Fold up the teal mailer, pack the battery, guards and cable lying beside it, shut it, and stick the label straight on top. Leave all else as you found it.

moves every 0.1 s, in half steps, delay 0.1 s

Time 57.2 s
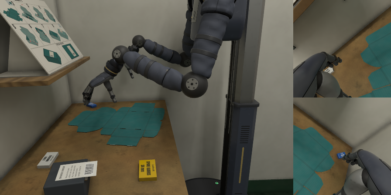C518 R461575571500600500400500503096t515488623i521606624m504606625r487607622l472604602e556557593 L448580479500600500600500497096t515512623i521394624m504394625r487393622l472396602e540555442

hold
B496500500
B485500500
B470500500
B457500500
B448500500
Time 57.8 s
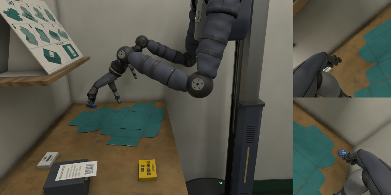C518 R472575570501600500400501503096t515488623i521606624m504606625r487607622l472604602e568557593 L458580479501600500600499497096t515512623i521394624m504394625r487393622l472396602e551555441

B442500500
B441500500
B445500500
B453500500
B464500500
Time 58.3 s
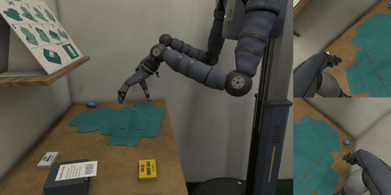C518 R504574569500600500400500503096t515488623i521606624m504606625r487607622l472604602e598557592 L490579478500600500600500497096t515512623i521394624m504394625r487393622l472396602e582555440

B477500500
hold
B499500505
B501500514
B501500524
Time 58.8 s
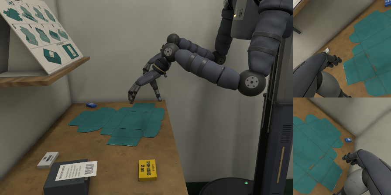C518 R507575567500600500400500502096t515488623i521606624m504606625r487607622l472604602e603557591 L496580476500600500600500498096t515512623i521394624m504394625r487393622l472396602e589555439

B500500533
R504496495 L506498496 B500500541
B500500549
B500500555
B500500561
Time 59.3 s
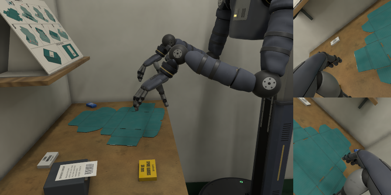C518 R500575545500600500401500485096t515488623i521606624m504606625r487607622l472604602e590557585 L504580454500600500599500515096t515512623i521394624m504394625r487393622l472396602e601555433

L501498498 B500500567
L504498497 B500500572
B500500576
R501500498 B500500579
B500500580
